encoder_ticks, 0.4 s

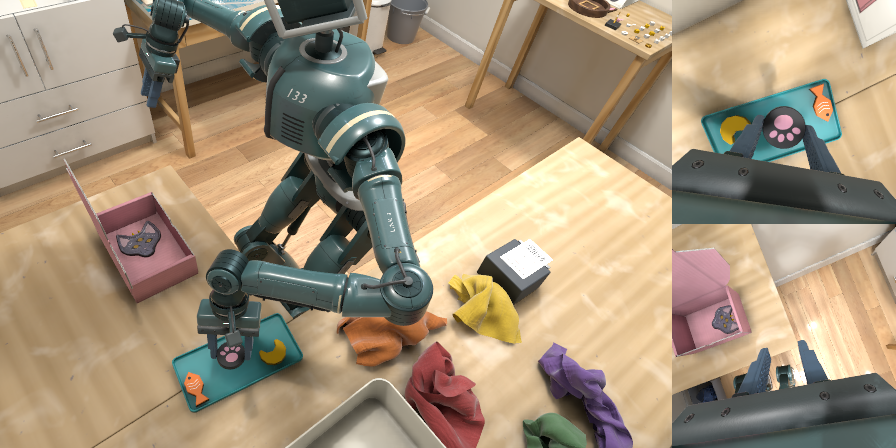R joints 87 67 -60 139 -92 102 -110, 358 -241 255, 38 -1 -92, -2 -100 0, 39. L joints 71 73 -79 115 -113 89 -78, 420 377 86, 14 22 -97, 86 -51 1, 55. Torso joints 348. Base. Camera 530 787 985, -39 -51 -76, -86 51 10
3038,2811,1364,3629,1004,3204,799,39,2856,2873,1149,3357,767,3057,1165,55,348,0,0,2048

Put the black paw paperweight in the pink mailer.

3040,2810,1365,3628,1006,3206,799,39,2934,2738,1151,3366,796,3132,1125,47,347,0,0,2048
